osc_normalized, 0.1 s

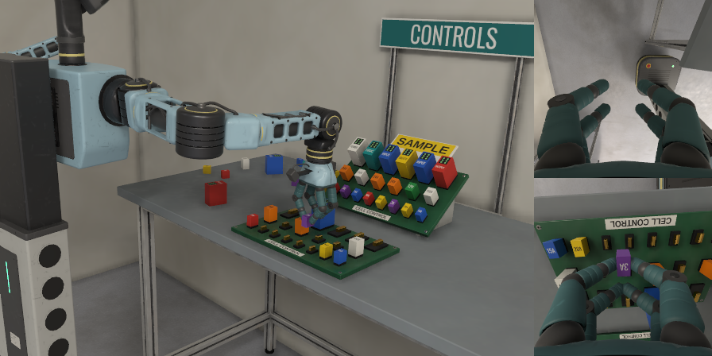R 292 -573 88, 1 4 -100, 17 98 4, 9, tips 18 -12 130, 19 13 130, -19 5 127, -19 -5 127. L 298 376 222, 0 0 -100, 0 -100 0, 34, tips 19 25 131, 19 -25 131, -19 -25 131, -19 25 131. Base. Camera -735 -1256 541, 75 60 -28, 63 -77 2

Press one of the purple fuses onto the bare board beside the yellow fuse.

[-0.009, -0.018, -0.049, 0.000, 0.000, 0.000, 1.00, 0.000, 0.000, 0.000, 0.000, 0.000, 0.000, 0.000, 0.000, 0.000, 0.000, 0.000, 0.000, 0.000, 0.000, 0.000, 0.000, 0.000, 0.000, 0.38, 0.000, 0.000, 0.000, 0.000, 0.000, 0.000, 0.000, 0.000, 0.000, 0.000, 0.000, 0.000, 0.000, 0.000, 0.000]
